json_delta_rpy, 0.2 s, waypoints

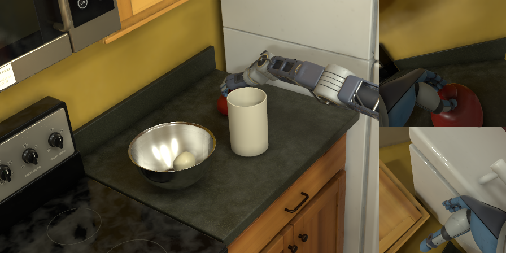R 631 -193 535, 88 45 13, 44 -89 9, 81, tips 13 -10 103, 18 89 104, 3 90 105, -11 90 102. L 1023 -19 85, 41 -37 -83, -79 -60 -12, 38, tips 13 -16 104, 18 -66 105, 4 -67 105, -11 -68 102. Camera -182 1481 1163, 59 -61 -53, -76 -64 -10

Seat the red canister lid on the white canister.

{"right": {"position": {"x": -0.1, "y": -0.2, "z": 0.0}, "rotation": {"roll": 0.0, "pitch": -0.1, "yaw": 0.0}}, "left": {"position": {"x": 1.1, "y": -1.5, "z": -2.3}, "grip": 0.54, "thumb": {"thumb_x": 0.0, "thumb_y": 5.0, "thumb_z": -0.2}, "index": {"index_x": 0.0, "index_y": -2.2, "index_z": 0.0}, "middle": {"middle_x": 0.0, "middle_y": -0.5, "middle_z": -0.3}, "ring": {"ring_x": 0.0, "ring_y": 0.6, "ring_z": 0.0}}}
